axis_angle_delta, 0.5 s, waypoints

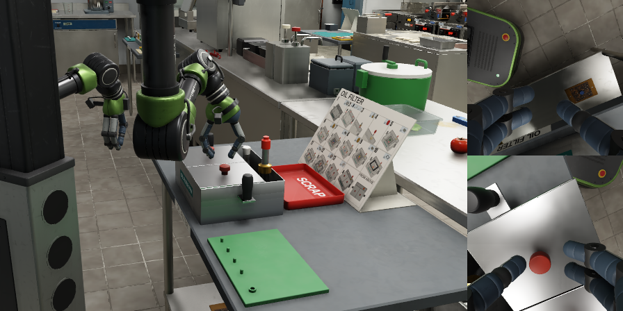R 436 -177 182, -1 2 -100, -38 92 3, 35, tips 0 -27 146, 12 26 146, -12 26 146. L 412 150 164, 0 0 -100, 98 21 0, 22, tips 0 20 145, 12 -19 147, -12 -19 146. Base. Camera -770 -784 650, 85 40 -33, 43 -90 2

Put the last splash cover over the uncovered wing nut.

right position: -6.1 -0.4 3.4; rotation: -0.98 -0.22 0.03 1.4; gripper: 3.5; thumb: 0.0 0.0 0.0; index: 0.0 0.0 0.0; middle: 0.0 0.0 0.0
left position: -0.1 0.0 0.0; rotation: 0.27 -0.96 -0.02 0.1; gripper: 2.2; thumb: 0.0 0.0 0.0; index: 0.0 0.0 0.1; middle: 0.0 0.0 0.0
base: 0.0 0.0 0.0
